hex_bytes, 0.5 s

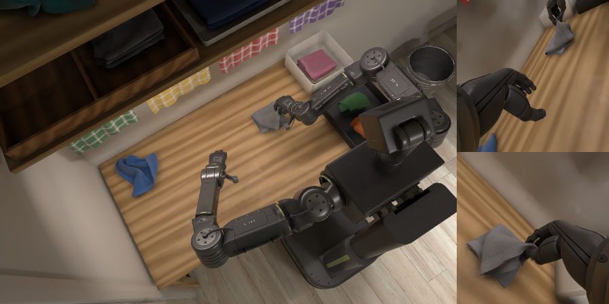R 86 1390 731, -13 98 17, -57 -22 79, 0, tips 15 37 102, 24 49 106, 4 50 106, -11 42 103, -23 44 92. L -151 1356 481, 1 100 7, -7 7 -100, 42, tips 12 -12 104, 18 -67 105, 3 -67 105, -10 -67 102, -23 -69 92. Base. Camera 2288, -9 93 36, 100 10 0

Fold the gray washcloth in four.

8D596652454887D6D8FFF8008008008008008008008008008008008007FF7F4800800800800800800800799800800800800800800800800800800800800800800800800800800
